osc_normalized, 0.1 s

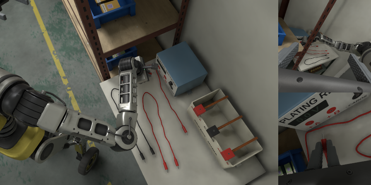R 460 -405 71, 42 -24 -88, -75 -64 -19, 11. L 330 85 395, 8 -99 -7, -94 -9 32, 110. Base. Camera 5 -599 1027, 34 18 -92, 45 -89 -1

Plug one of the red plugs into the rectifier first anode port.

[0.032, 0.011, -0.027, -0.002, -0.012, 0.094, 1.00, 0.000, 0.000, 0.000, 0.000, 0.000, 0.000, -1.00, 0.000, 0.000, 0.000]
